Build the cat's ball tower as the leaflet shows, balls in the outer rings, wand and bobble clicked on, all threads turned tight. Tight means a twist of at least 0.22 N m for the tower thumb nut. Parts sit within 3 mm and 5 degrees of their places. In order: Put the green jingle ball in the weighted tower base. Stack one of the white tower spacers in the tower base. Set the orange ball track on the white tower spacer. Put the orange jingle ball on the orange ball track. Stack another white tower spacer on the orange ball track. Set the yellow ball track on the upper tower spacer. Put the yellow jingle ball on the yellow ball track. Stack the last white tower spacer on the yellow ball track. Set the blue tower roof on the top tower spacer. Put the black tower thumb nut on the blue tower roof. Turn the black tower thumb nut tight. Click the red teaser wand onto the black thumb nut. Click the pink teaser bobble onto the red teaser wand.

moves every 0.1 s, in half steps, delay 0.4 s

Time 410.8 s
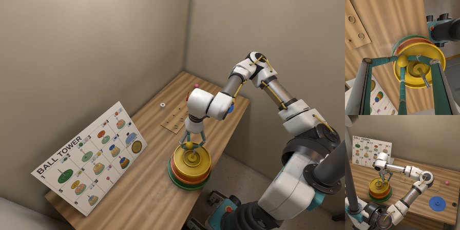C549 R535678358500600500510500401034t500477699i520512700m480512700e603607418

R492444521
R483444546
R471466577
R461490602
R455514617e519530518
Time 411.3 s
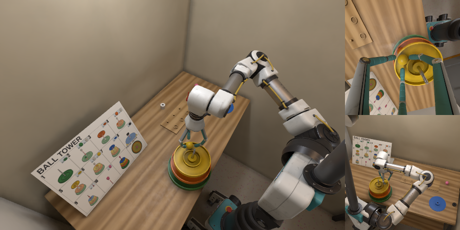C549 R534674358500600500511500401044t500471699i525514700m475514700e604605417

R453528623e513536516
R452536625t500499501e510536514
R452538625e502538511
R452540625e497536508
R454540626e492534504
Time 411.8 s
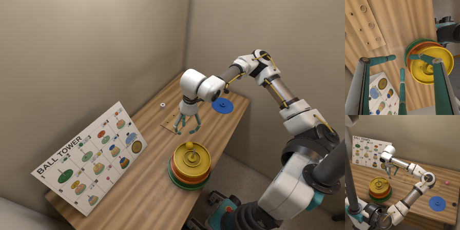C549 R528670375500600499510499401045t500471699i525515700m475515700e607605419

R455538625e487532501
R455540625e476532496
R453538623
R453540623
R453538623
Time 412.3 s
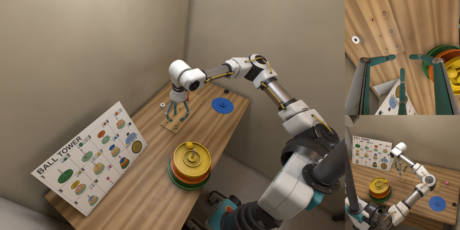C549 R518678401501600499511499401046t500470700i525515700m475514700e608612421

R456538620
R459536612
R462534600e435524460
R468532585
R474530569
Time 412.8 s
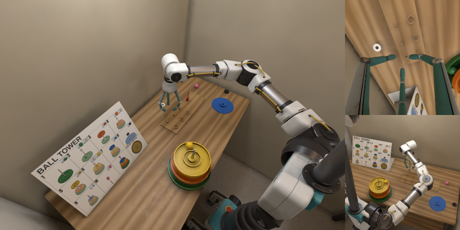C549 R510686423501600499511499401046t500470700i525515700m475514700e601618419

R480530550
R486530534
R495520518
hold
hold
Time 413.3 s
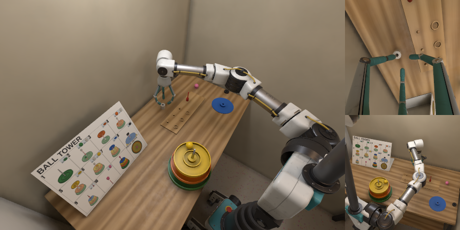C549 R502693445500600499511499401046t500470700i525515700m475514700e589623412

hold
R501498496
hold
hold
hold
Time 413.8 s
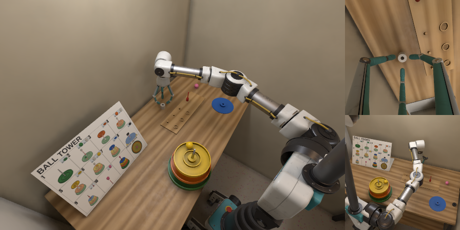C549 R501697449500600499511499401046t500470700i525515700m475514700e584625408

hold
hold
hold
R503496495
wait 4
R502512497
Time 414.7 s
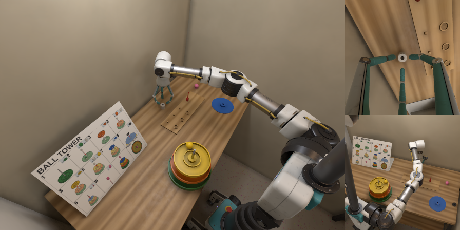C549 R500697449500600500511500401046t500470700i525515700m475514700e584625408

R502524497
R502536497
R502538497
R501534496502500501500
R502532494
R502526494
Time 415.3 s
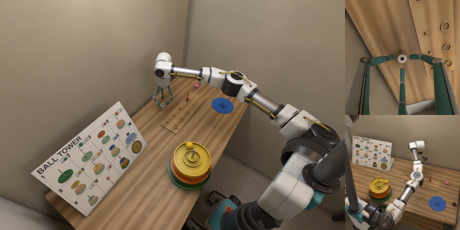C549 R501698449500600499510499401046t500470700i525515700m475514700e585626409

R502520497
hold
hold
hold
hold
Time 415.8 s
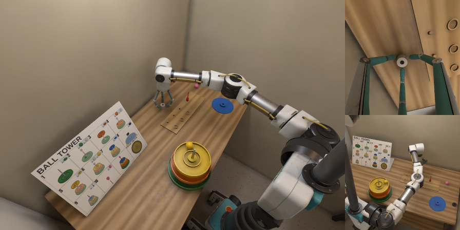C549 R501706448500600500510500401046t500470700i525515700m475514700e585630409

R501498496t500504500i497499500m503499500
Rt500506500i495497500m505497500
Rt500506500
Rt500506500i496497500m504497500
Rt500506500i496497500m504497500
Rt500506500i496498500m504498500
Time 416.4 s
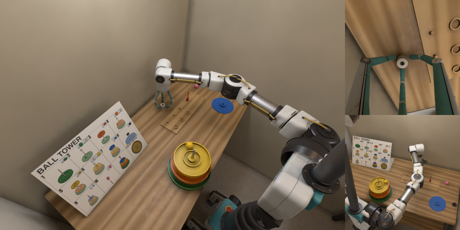C549 R501707449500600500510500401042t500473700i524514700m476514700e585631409

Rt500501500i495498500m501500500
Rt500505498i494496498m506496498
Rt500513495i485491494m516490494
Rt500520493i477486490m525486490
R503494495i476486490m525485490
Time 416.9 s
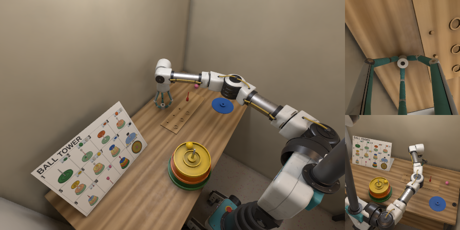C549 R501707449500600500511500401028t500481700i519511700m481511700e585631409

R503478492
R505458486e505476503
R512438465
R522428440
R533426411
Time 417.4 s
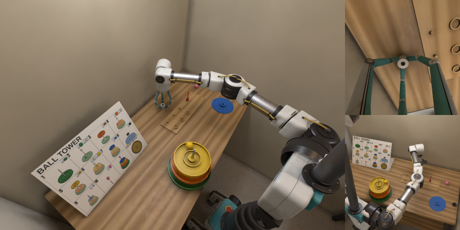C549 R501707448500600500510500401025t500483699i517510699m483510699e585631409

R539428391e566460541
R542432376e562460533
R544434370e555462526
R546436367e545464519
R546438367e537466513
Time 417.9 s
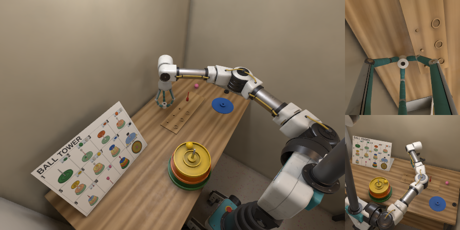C549 R504696439500600501510501401025t500483699i517510699m483510699e593625415

R545438368e529464508
R545438365e522464503
R545438368e511464498
R546438367497500498500e508464496
R544438367e501462491
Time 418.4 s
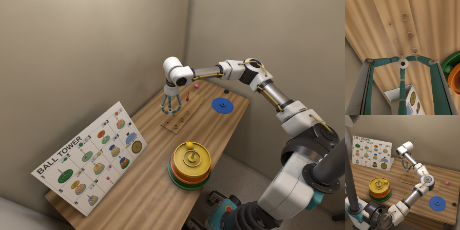C549 R512683414499600501510501401025t500483699i517510699m483510699e604617420

R543438367e495460487
R543436367e494454484
R545438368e491454482
R545438368e486450478
R544440370
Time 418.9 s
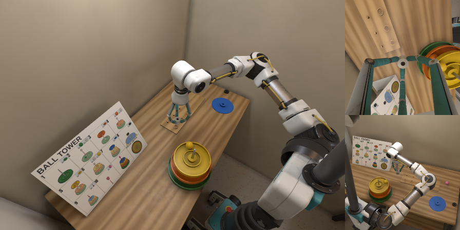C549 R521671388499600500510500401025t500483699i517510699m483510699e607609420

R541444378
R540448386
R535460400
R530468414e484468474
R523484431e488474479
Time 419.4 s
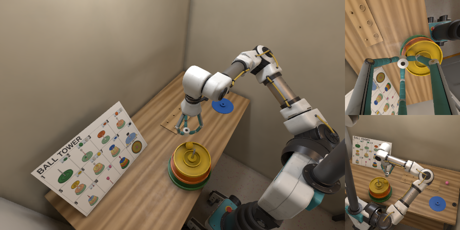C549 R529661365500600500510500401025t500483699i517510699m483510699e605598416

R516496448
R510502468
hold
hold
Rt500517494i475486489m525485489
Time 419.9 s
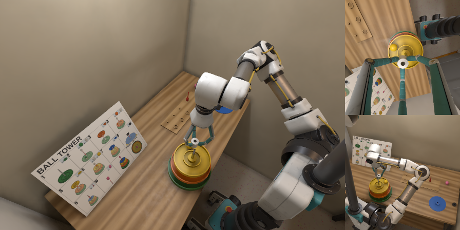C549 R536653346500600500510500401025t500483699i517510699m483510699e601591410

hold
hold
hold
hold
hold
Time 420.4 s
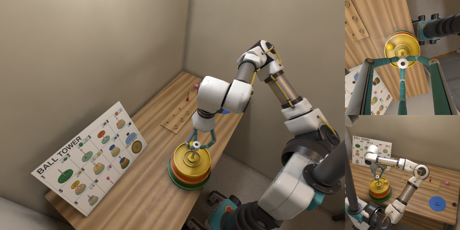C549 R537653342500600499510499401025t500482699i517510699m483510699e600589408

R498500496
hold
hold
R498498496
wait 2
R498502499497500501500
R500506500
R500512500
R501516498
R499524497
R499532497
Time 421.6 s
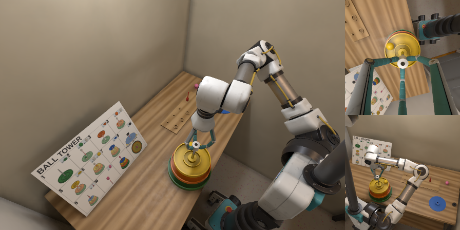C549 R537654342500600499510499401025t500482699i517510699m483510699e599590408

R499546497
R499556497
R501562496
R499562497
R501556496e498526510
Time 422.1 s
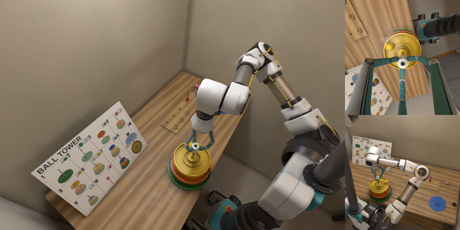C549 R537658342500600498510498401025t500482699i517510699m483510699e599592410

R499548497
R499538497
R499528497
hold
R499508497
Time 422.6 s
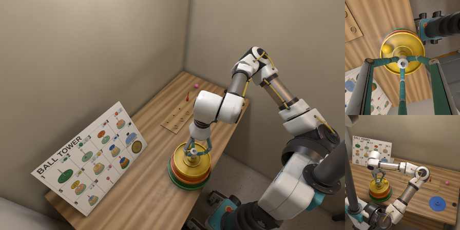C549 R537669342500600498510498401025t500482699i517510699m483510699e598599412

hold
hold
hold
hold
R499498497t500509498i487493496m513492496
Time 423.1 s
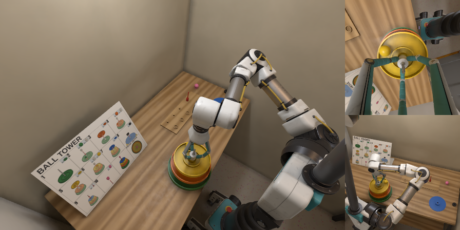C549 R537675342500600498510498401025t500482699i517510699m483510699e597601412

R499496497t500501500i500500501m500500501
Rt500499500i501500500m499500500
R499496497t500499499i501501499m499501499
R499494497t500498499i501501499m499501499
R499488497t500497500i502501500m498501500
R499472497t500491500i507504500m493503500
R501452498t500488501i509505500m491505500
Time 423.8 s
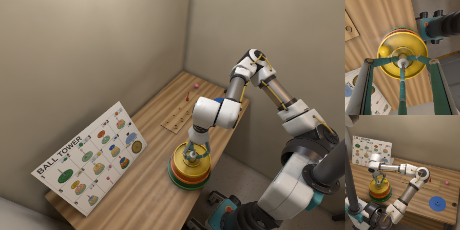C549 R537675342500600498510498401028t500481699i519511700m481511700e597601412

R505428503
R511412512
R524412539e551464514
R539422566
R555456592
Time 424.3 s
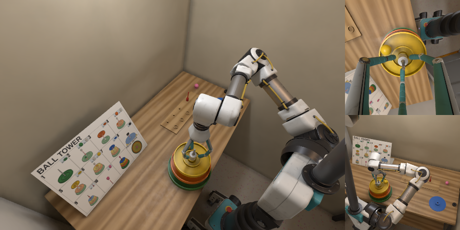C549 R537672342500600498510498401045t500471699i525515699m475515699e598599412

R565490606
R568518616
R570532617e618546555
R570538617503500499500
R570540617
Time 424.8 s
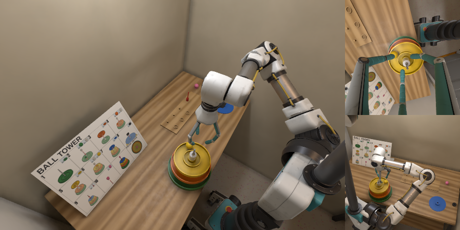C549 R543656354499600498510498401053t500467699i529517699m471517699e608594415

R571540615
R570540617
R571538615e619550514
R570538617e619546507
R571540615
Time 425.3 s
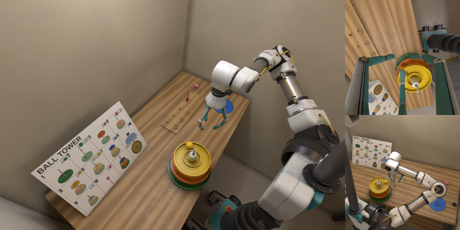C549 R556662375499600498510498401053t500467699i529517699m471517699e631603426

R570540617503500499500
R570540617
R570538617
R570538617
R570538617e584532480
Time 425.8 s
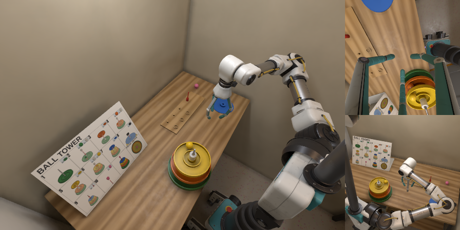C549 R571671401499600498511498401053t500467699i529517699m471517699e655613429

R570538617503500499500e575528479
R570538617e568526479
R571538615e561524479
R569540614e550522481
R565542603503500499500
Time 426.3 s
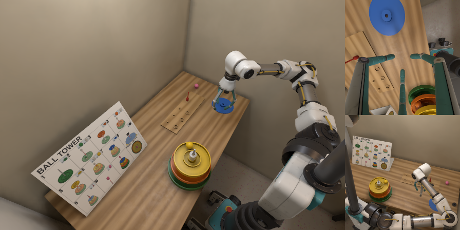C549 R585679425499600498510498401053t500467699i529517699m471517699e674621427

R557546590
R543550571
R533552554
R520548534503500499500
R512542518
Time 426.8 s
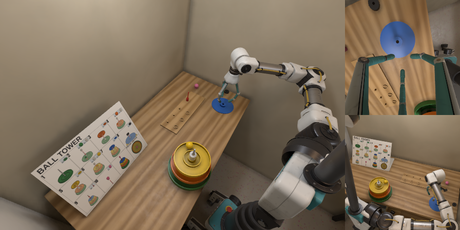C549 R598688448499600499511499401053t500467699i529517699m471517699e685626423

R506526509
hold
hold
hold
hold
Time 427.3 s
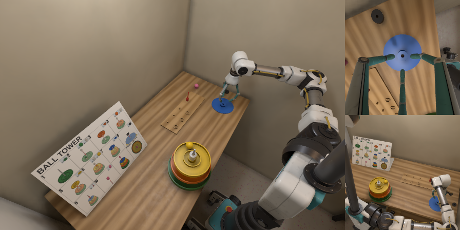C549 R603697457500600499511499401053t500467699i529517699m471517699e688629422

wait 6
R501514496
R503532495
R503544495
R503546495
R501540496
R501532496
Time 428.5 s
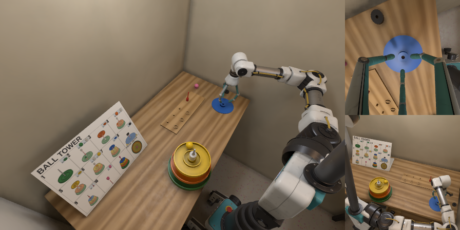C549 R604699458500600500511500401053t500467699i529517699m471517699e689630422

hold
R499508497
hold
hold
hold
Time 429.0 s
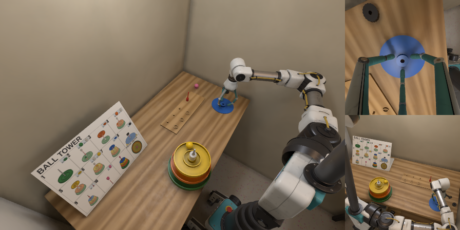C549 R604708457500600500511500401053t500467699i529517699m471517699e689632421

Rt500503500i498499500m502499500
Rt500505500i496498500m504498500
Rt500505500
Rt500505500i496498500m504498500
Rt500505500i496498500m504497500
Rt500505500i496498500
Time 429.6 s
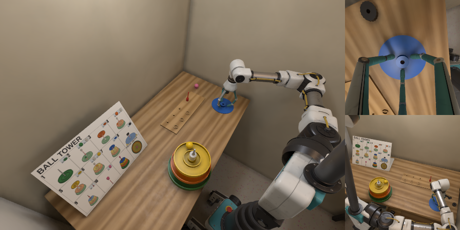C549 R604709457500600500511500401051t500469699i528516699m472516699e689632421

Rt500505500i496498500m503498500
Rt500501500i499499500m501499500
Rt500509497i489493496m512493496
Rt500517494i479487492m522487492
R499494497t500522492i472484489m528484489
R499478494
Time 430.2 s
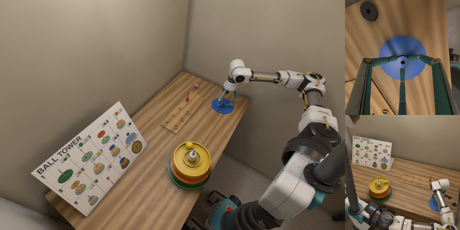C549 R604709457500600500511500401037t500477700i522513700m477513700e689632421

R495458489
R484440470t500518494i473483489m528485489e496480502
R472432449
R458428424
R446430406
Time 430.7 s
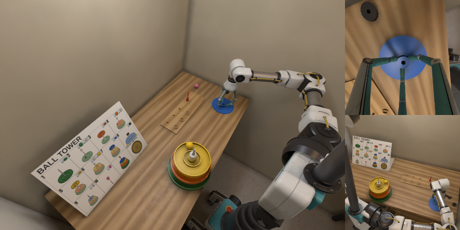C549 R604708457500600500511500401033t500480698i521513699m479512699e689632421

R438432393
R435436387
R434438384e450474519
R434438384498500499500
R433438383
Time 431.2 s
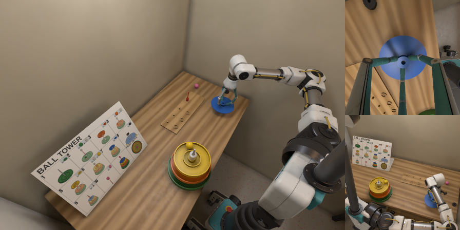C549 R597695445500600500511500401033t500480698i521513699m479512699e687629422

R433438383i472484489m528486489
R433438383
R436438382e418458513
R434438384e413454510
R436440382e411450506
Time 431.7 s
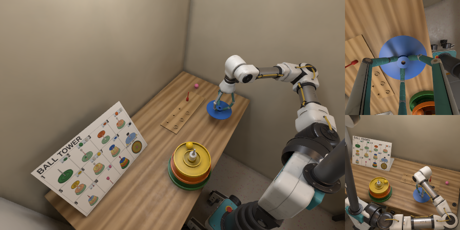C549 R584684423500600500511500401033t500480698i521513699m479512699e676623427

R433440383e404448502
R433440383m529487489
R434438384
R434438384
R434438384497500501500
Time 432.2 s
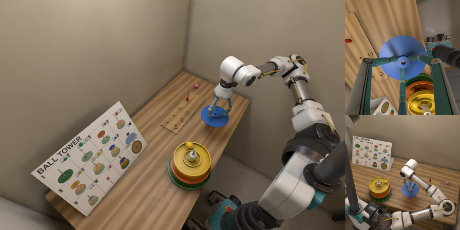C549 R571672400500600500511500401033t500480698i521513699m479512699e658615429

R433440383e396442467
R433438383
R434440381
R436442382
R436446385t500517495i471485489
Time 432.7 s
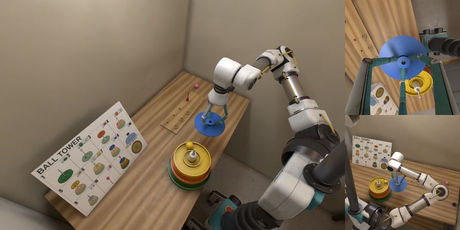C549 R558660378500600500510500401033t500480698i521513699m480513699e635603427

R439458392e412458441
R446478399e421470445
R455506420e438488459
R468530441e452504474
R481542465
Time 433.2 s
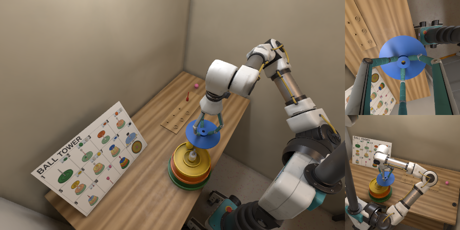C549 R544649356500600499510499401033t500480698i521513699m480513699e613592417

R492542480
R497530491
hold
Ri470485488m529486489
hold
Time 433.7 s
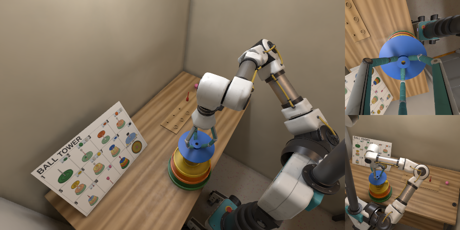C549 R537652343500600499511499401033t500480698i521513699m480513699e600588408

hold
hold
hold
hold
hold
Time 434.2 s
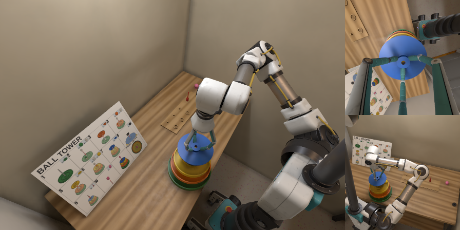C549 R537655342500600499511499401033t500480698i521513699m479513699e599590409

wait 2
R498504499497500501500
R499508502
R499514502
R500516500498500499500
R499524497
R499532497
R499538497
R499542497
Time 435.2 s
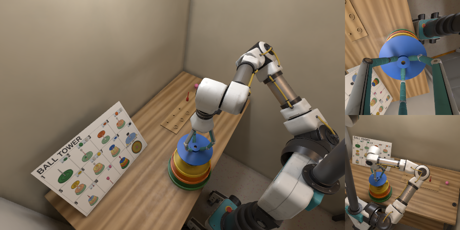C549 R537657343500600497511497401033t500480698i520514699m480514699e600592410

R501540496
R499538497e500516507
R499530497e500514507
R501522498e503508507
R499514497e502510508
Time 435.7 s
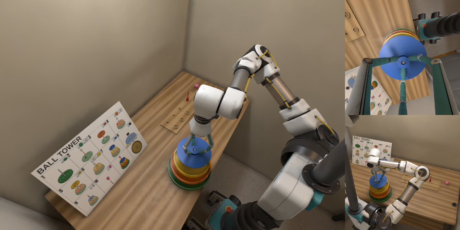C549 R537664343501600497511497401033t500480698i520514699m480514699e599595411

hold
hold
Rt500516496m529484489
hold
hold
